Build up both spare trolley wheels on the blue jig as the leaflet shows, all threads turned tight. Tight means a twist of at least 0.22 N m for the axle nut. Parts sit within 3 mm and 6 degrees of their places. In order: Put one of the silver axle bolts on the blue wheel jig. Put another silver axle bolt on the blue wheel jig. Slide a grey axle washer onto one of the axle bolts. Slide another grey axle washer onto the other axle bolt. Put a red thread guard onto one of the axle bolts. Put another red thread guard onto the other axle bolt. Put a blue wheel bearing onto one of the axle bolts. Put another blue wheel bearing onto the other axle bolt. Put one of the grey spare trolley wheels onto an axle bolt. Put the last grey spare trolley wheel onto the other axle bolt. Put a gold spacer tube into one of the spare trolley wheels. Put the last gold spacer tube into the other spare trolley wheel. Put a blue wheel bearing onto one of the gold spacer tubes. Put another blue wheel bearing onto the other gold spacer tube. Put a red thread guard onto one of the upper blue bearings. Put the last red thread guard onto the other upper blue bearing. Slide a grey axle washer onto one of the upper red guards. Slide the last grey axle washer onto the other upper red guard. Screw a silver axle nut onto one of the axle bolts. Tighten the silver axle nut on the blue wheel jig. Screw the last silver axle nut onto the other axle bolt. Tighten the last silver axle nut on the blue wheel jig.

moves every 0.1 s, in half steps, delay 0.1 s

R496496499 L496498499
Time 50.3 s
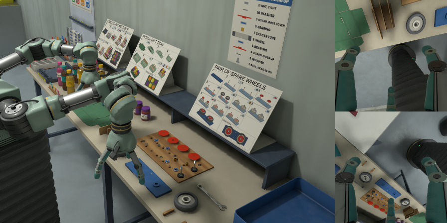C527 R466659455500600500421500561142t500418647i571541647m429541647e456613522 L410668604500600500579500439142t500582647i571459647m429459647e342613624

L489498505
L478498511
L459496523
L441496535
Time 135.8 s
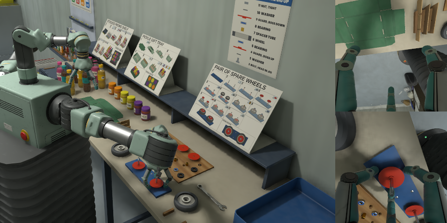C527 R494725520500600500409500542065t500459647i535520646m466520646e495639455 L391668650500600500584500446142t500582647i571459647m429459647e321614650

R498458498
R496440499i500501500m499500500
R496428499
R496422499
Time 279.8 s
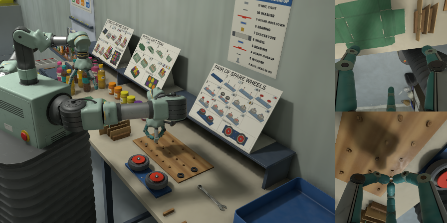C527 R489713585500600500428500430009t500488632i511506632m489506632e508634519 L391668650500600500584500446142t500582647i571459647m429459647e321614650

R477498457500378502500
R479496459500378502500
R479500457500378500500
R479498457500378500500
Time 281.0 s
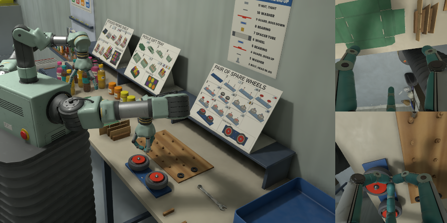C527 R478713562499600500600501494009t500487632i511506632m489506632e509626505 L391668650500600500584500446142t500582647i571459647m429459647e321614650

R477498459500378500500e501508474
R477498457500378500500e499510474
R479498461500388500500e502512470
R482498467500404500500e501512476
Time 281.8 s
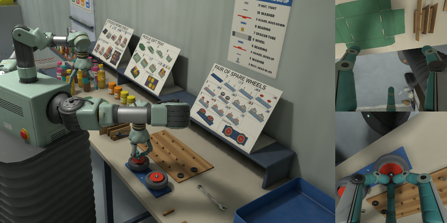C527 R472713550500600500537500593009t500487632i511506632m489506632e509629495 L391668650500600500584500446142t500582647i571459647m429459647e321614650

hold
R496498499
R494500499
R494502501
R494504501
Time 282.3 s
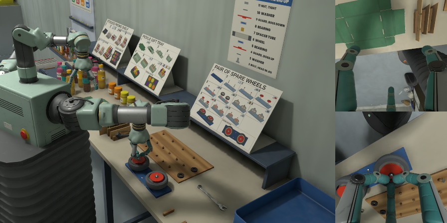C527 R472713550500600500537500593009t500487632i511506632m489506632e509629496 L391668650500600500584500446142t500582647i571459647m429459647e321614650

R496504501t500505497i494498497m504495497
R498504500
R498504500
hold
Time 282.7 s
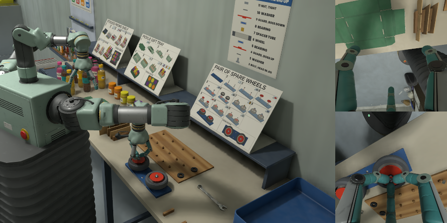C527 R471714551500600500537500593009t500488632i511506632m488506633e509630497 L391668650500600500584500446142t500582647i571459647m429459647e321614650

R498496498
Ri495497497m507499497
Rt500502500
hold
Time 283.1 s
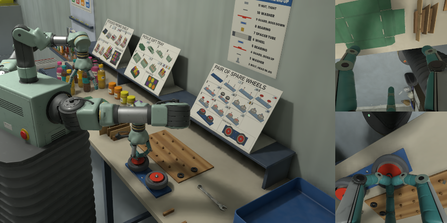C527 R471714551500600500537500593000t500492630i506504630m492502630e509630497 L391668650500600500584500446142t500582647i571459647m429459647e321614650

hold
R498498500t500502499i497497498m505498497
hold
Rt500501500i498498499m503499498
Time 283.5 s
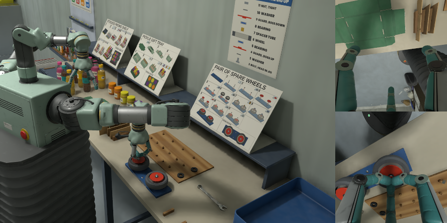C527 R471714551500600500537500593000t500492630i506505630m493503631e509630497 L391668650500600500584500446142t500582647i571459647m429459647e321614650

Rt500496501i503501500m498502500
Rt500492502i507503502m494505501
Rt500492502i508504502m493505501
hold
hold
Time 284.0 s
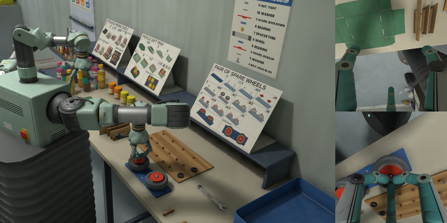C527 R471714551500600500537500593014t500485632i513507632m487507632e509630497 L391668650500600500584500446142t500582647i571459647m429459647e321614650

hold
hold
R498500498
R498504498
R498504498
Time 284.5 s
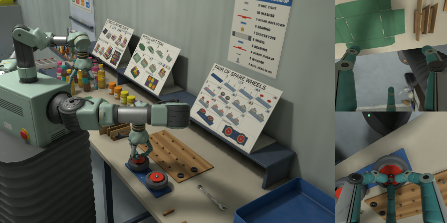C527 R471715551500600500537500593017t500484633i515509633m486508632e509630497 L391668650500600500584500446142t500582647i571459647m429459647e321614650

hold
hold
Rt500503500i498499500m502499500
Rt500505500i496497500m504498500
Rt500505500i496497500
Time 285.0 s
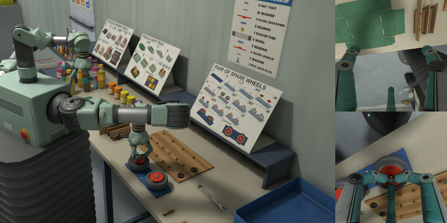C527 R472715550500600500537500593015t500485633i514508633m486508632e509631497 L391668650500600500584500446142t500582647i571459647m429459647e321614650

Rt500505500i495497500m504498500
Rt500499500i495497500m502499500
Rt500501499i498499498m501499499
Rt500503497i496498496m504497496
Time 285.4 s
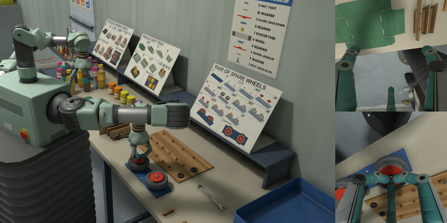C527 R471715551500600500537500593009t500488633i510505634m489507633e509630497 L391668650500600500584500446142t500582647i571459647m429459647e321614650

hold
R498500498500502500500
R498500498500536500500m504497497
R498500498500580500500t500504498i496498497m505497497
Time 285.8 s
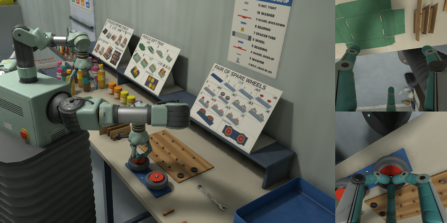C527 R471715550500600500538500592008t500488632i510505632m489506632e509630497 L391668650500600500584500446142t500582647i571459647m429459647e321614650

R498500500500614500500i495497497m506496497
R498500498500626500500
R498500498500630500500
R498500498500630500500
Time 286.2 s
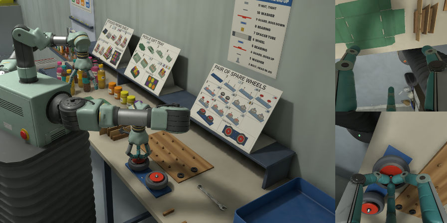C527 R471715551500600500588500548008t500488632i510505632m489506632e509634495 L391668650500600500584500446142t500582647i571459647m429459647e321614650

R498500498498630500500e500516502
R498500498498630500500
R498500498500630500500
R498500498500630500500
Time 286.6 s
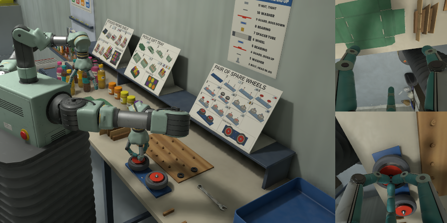C527 R472715551500600500595500470008t500488632i510505632m489506632e509637494 L391668650500600500584500446142t500582647i571459647m429459647e321614650

R498500498500630500500
R498500498500630500500
R498500498500630498500
R496500499498630500500
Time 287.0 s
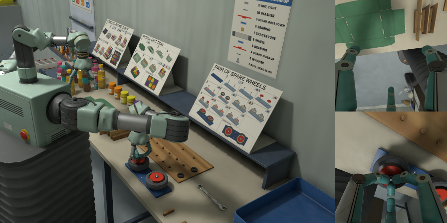C527 R472715550499600500535500406008t500488632i510505632m489506632e508642492 L391668650500600500584500446142t500582647i571459647m429459647e321614650

R496500499498630500500e499514504
R498500500500628500500
R498500498500628498500
R498502498500628500500
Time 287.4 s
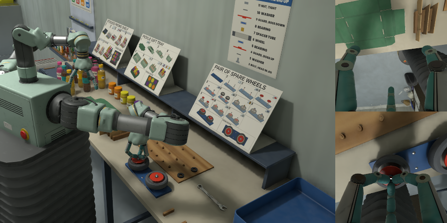C527 R472715551500600500466500406008t500488632i510505632m489506632e508644492 L391667650500600500584500446142t500582647i571459647m429459647e321613650

R498500498500630500500
R498500500500630500500m505496495
R498500500498628500500
R498500500498628500500e499514504
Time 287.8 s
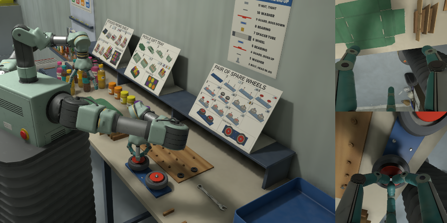C527 R472715551500600500408500460008t500488632i510505632m489506632e507647490 L391668650500600500584500446142t500582647i571459647m429459647e321613650

R498500500500628500500
R498500500500628500500
R496500497500628500500
R498500498500626500500
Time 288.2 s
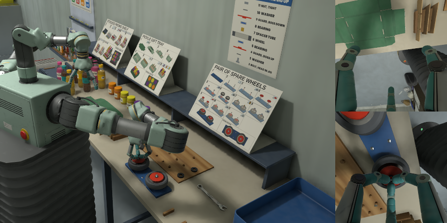C527 R472715551500600500408500538008t500488632i510505632m489506632e507650490 L391668650500600500584500446142t500582647i571459647m429459647e321614650

R498500500500594500500
R498500500
R498500500500514500500
hold
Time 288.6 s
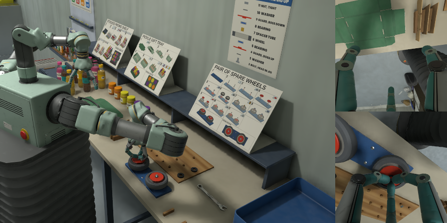C527 R472715550500600500438500579008t500488632i510505632m489506632e506653489 L391668650500600500584500446142t500582647i571459647m429459647e321614650

hold
R498500500500494500500t500503498i497498498m503497497
R498500500500480500500t500501500i499500500m501499500
R498502500500440500500t500499500i501501500m499501500
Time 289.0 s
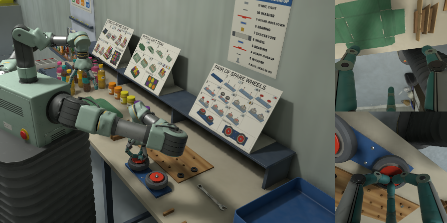C527 R472715550500600500437500578008t500488632i510505632m489506632e506653489 L391668650500600500584500446142t500582647i571459647m429459647e321614650

R498502500500400500500t500497500i503501500m498502500
R500502500500372500500t500496500i504502500m497502500e505480509
R498500500500362500500
R498496500502360500500t500498500
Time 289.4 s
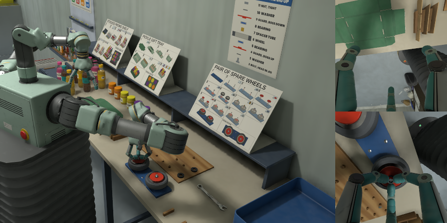C527 R472716551500600500402500518015t500485632i513507632m486508632e507650490 L391668650500600500584500446142t500582647i571459647m429459647e321613650

R498496498502362500500
R498496498500362500500
R498498498500362500500
R498498500500362500500e504478513
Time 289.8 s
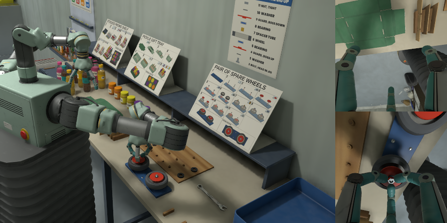C527 R472716550499600500423499436016t500484632i514508632m486508632e508647491 L391668650500600500584500446142t500582647i571459647m429459647e321614650

R498498500502362500500
R498496500502362500500
R498496498500362500500m500500501
R498496498500364500500
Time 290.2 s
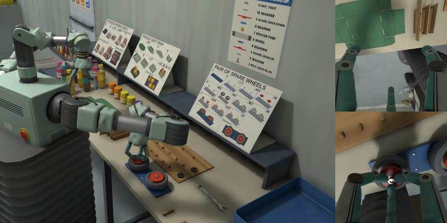C527 R472716551499600500488500401016t500484632i514508632m486508632e508644492 L391668650500600500584500446142t500582647i571459647m429459647e321613650

R496498499500364500500e504478513
R496498499502362500500
R498498500502362500500
R498496498500362500500
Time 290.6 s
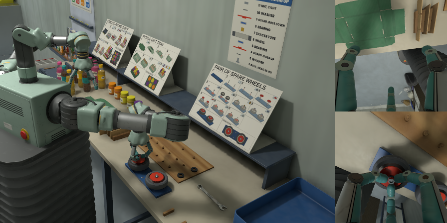C527 R472716551500600500568500426016t500484632i514508632m486508633e508640493 L391668650500600500584500446142t500582647i571459647m429459647e321614650

R498498498500362500500
R498498498500362500500
R498498500500362500500e502476512 Le506502501
R498496500500362500500
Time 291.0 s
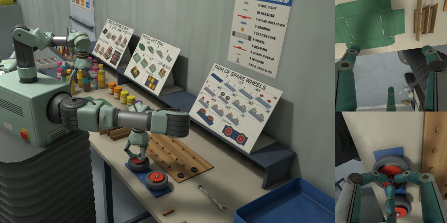C527 R472716550500600500600500503016t500484632i514508632m486508633e509637494 L391668650500600500584500446142t500582647i571459647m429459647e321614650

R498496500500362500500
R498498500500364500500
R498498500500372500500
R498498498500410500500e501482510
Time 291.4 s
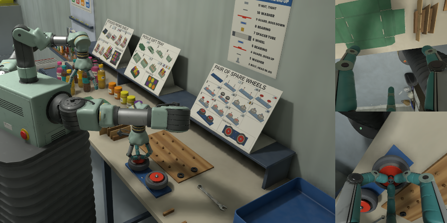C527 R472716551500600500563500578016t500484632i514508632m486508633e509633496 L391668650500600500584500446142t500582647i571459647m429459647e321614650

hold
R498498498500488500500
hold
hold
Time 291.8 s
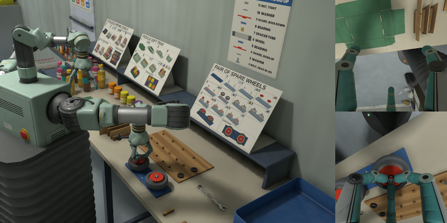C527 R472716550500600500537500593016t500484632i514508632m486508633e509631497 L391668650500600500584500446142t500582647i571459647m429459647e321614650

Rt500504501i497498501m504498500
Ri496498501m505497500
Rt500505500i496498500
Rt500500499i499500500m505497500
Rt500503497i495497496m505497496
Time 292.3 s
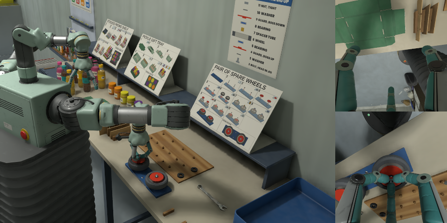C527 R472716550500600500537500593010t500487633i511506633m489506634e509631497 L391668650500600500584500446142t500582647i571459647m429459647e321614650

Rt500506495i490494492m509495492
R498498500500508500500t500507496
R496498499500544500500i491495494
R496496499500588500500m508496494
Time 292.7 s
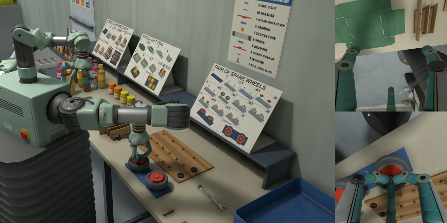C527 R472716551500600500540500592008t500487632i510506632m490505632e509631497 L391668650500600500584500446142t500582647i571459647m429459647e321614650

R498498498500618500500i492495494
R498498498500628500500t500507496i491494493m509495493
R498498498500628500500t500508495i490493492m510494492e501516496
R498498500500628498500i489493491m512494491
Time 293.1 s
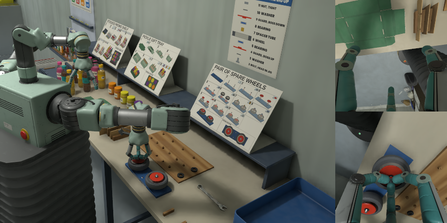C527 R472716550499600500585501552008t500488632i510506632m490505632e509635495 L391668650500600500584500446142t500582647i571459647m429459647e321614650

R498498500500628498500
R498498500500628500500i489492491
R498498500500628500500
R498498500500628500500
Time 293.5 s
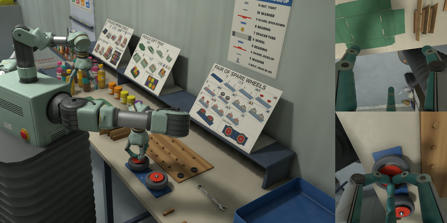C527 R472716551500600500597500475008t500488632i510506632m490505632e509638494 L391668650500600500584500446142t500582647i571459647m429459647e321614650

R498498498500628500500
R498498498500628500500
R498498498500628500500e498514498
R498498500500630498500
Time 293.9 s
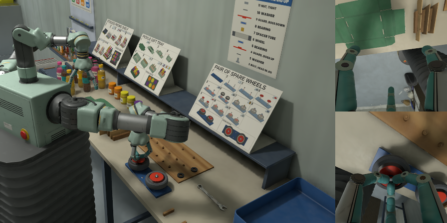C527 R472716550499600500549500413008t500488632i510506632m490505632e508642492 L391668650500600500584500446142t500582647i571459647m429459647e321614650

R498498500498630498500
R498498500500628500500
R498498500500628500500
R498498500500628500500
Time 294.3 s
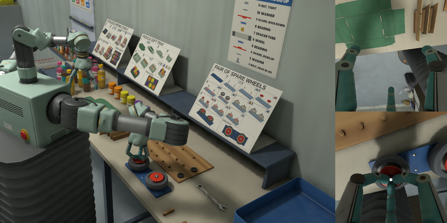C527 R472716551500600500471500404008t500488632i510506632m490505632e508644492 L391668650500600500584500446142t500582647i571459647m429459647e321614650

R498498500500628500500e498514502
R498498500500628500500
R498498498500628500500
R498498498500628500500
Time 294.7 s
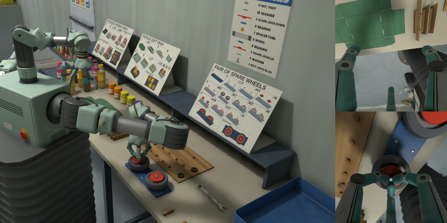C527 R472716551500600500411500454008t500488632i510506632m490505632e508647491 L391667650500600500584500446142t500582647i571459647m429459647e321614650

R498498498500628500500
R496498499498628500500
R496498499498630500500
R498498500500622500500e498512502
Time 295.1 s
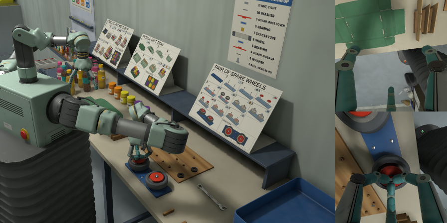C527 R472716550500600500405500532008t500488632i510506632m490505632e507651490 L391668650500600500584500446142t500582647i571459647m429459647e321614650

R498498500500584500500
R498498498500540500500
hold
hold
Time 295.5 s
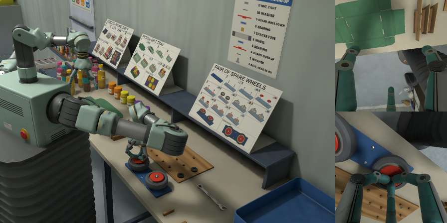C527 R472716551500600500438500578008t500488632i510506632m490505632e507653490 L391668650500600500584500446142t500582647i571459647m429459647e321614650

hold
R498498500500494500500t500504497i495495496m506497496
R498498500500482500500t500500501i499500500m501500500
R498498500500442500500t500498500i501501500m499501500
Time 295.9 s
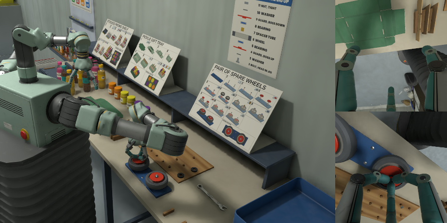C527 R472716551500600500437500578008t500488632i510506632m490505632e507653490 L391668650500600500584500446142t500582647i571459647m429459647e321614650

R498498498500402500500t500497500i503502500m497502500
R498498498502372500500t500496500m497502500
R498498498502364500500i503501500
R498496500502362500500t500499500
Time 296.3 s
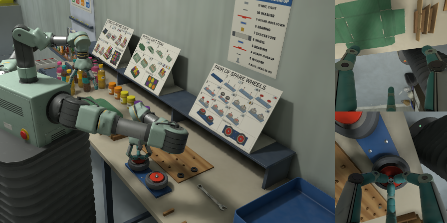C527 R472716551499600500402499517015t500484633i513508632m487507633e507650490 L391668650500600500584500446142t500582647i571459647m429459647e321614650

R498496500500362500500m499501500
R498496500500362500500m499501500
R498498500500362498500e504480513
R498498500502362500500
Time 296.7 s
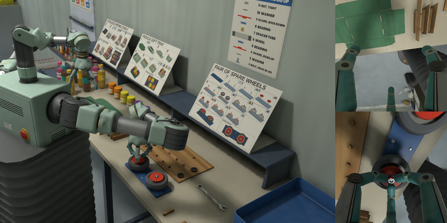C527 R472716551499600500417499445016t500484632i514508633m486508633e507648491 L391668650500600500584500446142t500582647i571459647m429459647e321614650

R496498497502362500500
R498496498500364500500
R498496498500362498500e502480514
R498498500500362500500
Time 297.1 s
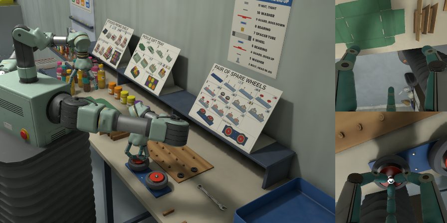C527 R472716550500600500487500401017t500484632i514508633m486508633e508644491 L391668650500600500584500446142t500582647i571459647m429459647e321614650

R498498500500362500500
R498498500500364500500
R498496498500362500500
R498496498500362500500e503476510
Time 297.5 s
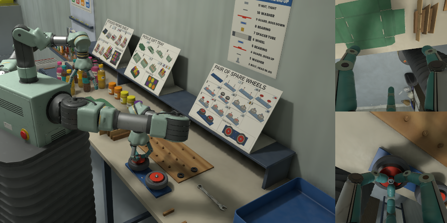C527 R472716551500600500567500426017t500484632i514508633m486508633e508641493 L391668650500600500584500446142t500582647i571459647m429459647e321614650

R498496500500362500500
R498498500500362500500
R496498499500362502500
R498498500500362502500
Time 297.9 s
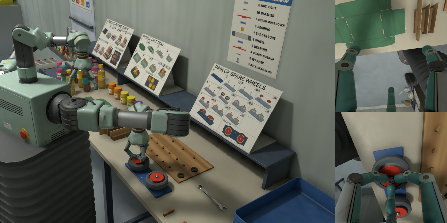C527 R472716551500600500600500503017t500484632i514508633m486508633e509637494 L391668650500600500584500446142t500582647i571459647m429459647e321614650

R498498500500362500500e500474512 Le504500501
R498498498500362500500
R498496498500370500500
R498496498500412500500
